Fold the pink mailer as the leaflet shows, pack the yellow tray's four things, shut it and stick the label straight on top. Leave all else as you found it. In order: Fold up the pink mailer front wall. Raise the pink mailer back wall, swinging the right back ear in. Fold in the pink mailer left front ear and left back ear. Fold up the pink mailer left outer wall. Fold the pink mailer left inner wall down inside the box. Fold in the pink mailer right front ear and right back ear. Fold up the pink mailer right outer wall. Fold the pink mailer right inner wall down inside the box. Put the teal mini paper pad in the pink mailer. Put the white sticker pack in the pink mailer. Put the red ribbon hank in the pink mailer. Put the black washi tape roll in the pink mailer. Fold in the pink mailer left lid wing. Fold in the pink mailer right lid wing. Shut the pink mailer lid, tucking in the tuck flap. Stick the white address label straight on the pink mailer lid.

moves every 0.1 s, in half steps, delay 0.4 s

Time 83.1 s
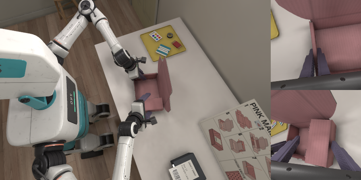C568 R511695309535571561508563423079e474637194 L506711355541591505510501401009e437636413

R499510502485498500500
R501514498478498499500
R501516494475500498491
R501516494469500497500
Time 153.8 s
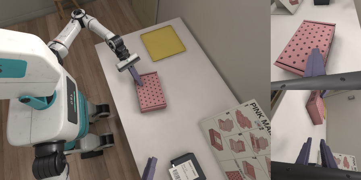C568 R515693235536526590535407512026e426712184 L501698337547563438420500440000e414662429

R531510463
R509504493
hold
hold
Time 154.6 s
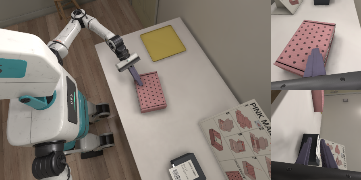C568 R527697214536518592522403511026e437705182 L501698337547563438420501440000e414662429

hold
R500500500
hold
R503500503
R518502514502500501500
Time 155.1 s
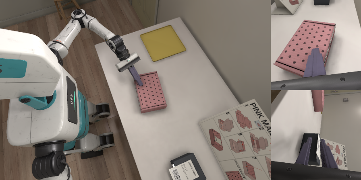C568 R528698214536518592523403510026e438705182 L501698337547563438420501440000e414662429

R536502527502502501500
R545502533
R545502533501502498500
R528502521503502499500
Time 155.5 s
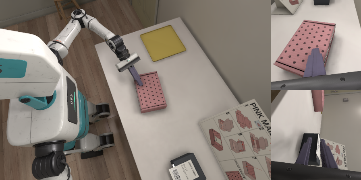C568 R529697215536518592523403510026e439705183 L501698337547563438420501440000e414662429

R510500507
hold
R501500498498500499474
hold
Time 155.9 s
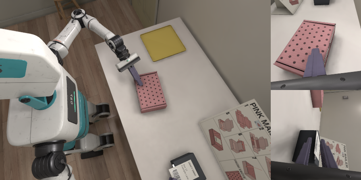C568 R537698221537517591522403509026e444705185 L501698337547563438420501440000e414662429

hold
hold
hold
hold
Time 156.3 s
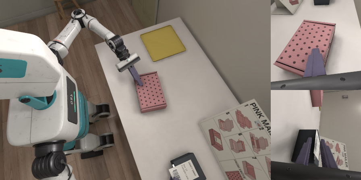C568 R538698221537517591522403509026e445705186 L501698337547563438420501440000e414662429

R500512500
R504494502e505500502
R509472504e513490499
R515450506e519480495
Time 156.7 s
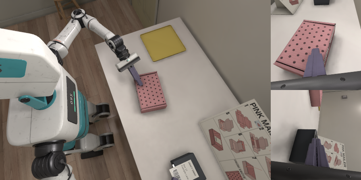C568 R538696221538516591521403508000e445705186 L501698338547563438420501440000e414662429

R518442508e524476495
R519438506e526474496
R519440506e526472496
R513462506e516482498
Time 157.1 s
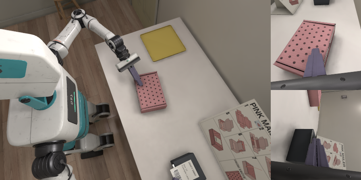C568 R539692222537517591522403509000e446704186 L501698337547563438420501440000e414662429

R505486502502502501500e504496502
hold
hold
R483506549500502500500 L499504502
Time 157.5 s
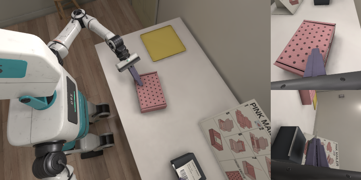C568 R542679223537517591522403509000e452698185 L501698337547563438420501440000e414662429

R464508598500504500500 L500496500
R456508616500506500500 L500486500
R457506614500506500500 L503474499
R457506614500506500500e468544528 L514454502
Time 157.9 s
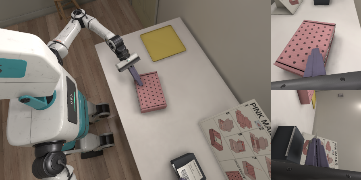C568 R541679227538517591523403508000e450700185 L501698337546564438420500440000e414662429

R457508614501504498500 L528438506
R457508614501504498500 L551452509
R458508612500504500500 L571476513
R459508613500506500500e491526531 L581488515e551494474
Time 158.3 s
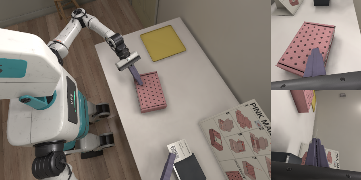C568 R532680253543518589524403508000e441711190 L502693337546564439420500440000e416660428

R459508615502506501500e499528541 L574490515e548492475
R457508614502504501500e505528548 L544494508
R458508612500504500500e510530561
R458508612498504499500e509532578 L502500501
